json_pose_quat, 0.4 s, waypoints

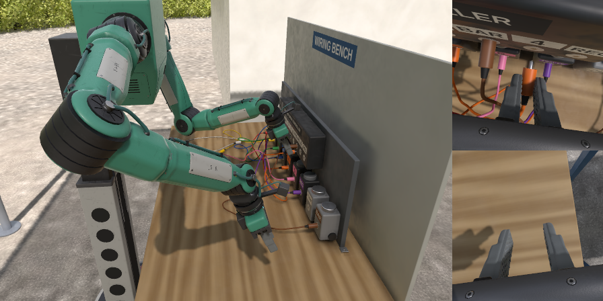R 431 -454 174, 42 0 -91, 0 -100 0, 36. L 587 -4 209, 42 1 -91, 0 -100 -1, 14. Base. Camera 280 -1105 755, 6 90 -44, 100 -7 -2
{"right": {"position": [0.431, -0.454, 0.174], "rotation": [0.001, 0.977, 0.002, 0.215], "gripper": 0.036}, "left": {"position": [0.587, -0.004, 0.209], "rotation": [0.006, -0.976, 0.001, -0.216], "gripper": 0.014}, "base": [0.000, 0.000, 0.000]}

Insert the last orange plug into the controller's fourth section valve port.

{"left": {"position": [0.600, -0.004, 0.209], "rotation": [0.007, -0.983, -0.002, -0.184], "gripper": 0.000}}
